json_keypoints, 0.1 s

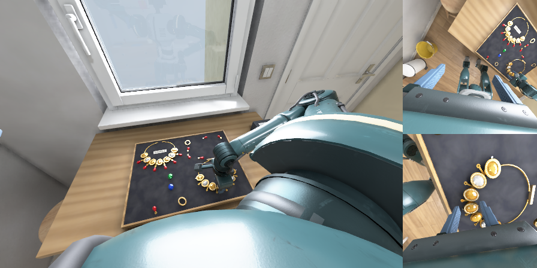R 247 -275 856, 1 -1 -100, 90 -44 1, 46. L 388 150 1277, 0 0 -100, 0 -100 0, 110. Base. Head -39 44. Camera 92 -52 1403, 56 -46 -69, -63 -77 0
{"right": {"points": [246.2, -273.4, 976.2, 217.7, -260.2, 855.8, 276.8, -288.9, 856.6]}, "left": {"points": [388.1, 150.0, 1396.7, 388.4, 85.0, 1276.6, 388.2, 215.0, 1276.7]}, "base": [0.0, 0.0, 0.000], "head": [-0.687, 0.767]}

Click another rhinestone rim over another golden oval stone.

{"right": {"points": [265.1, -223.7, 984.8, 234.3, -217.5, 864.4, 298.4, -231.9, 865.2]}, "left": {"points": [388.5, 150.3, 1396.3, 388.8, 85.3, 1276.3, 388.6, 215.3, 1276.3]}, "base": [0.2, 0.0, 0.000], "head": [-0.685, 0.766]}
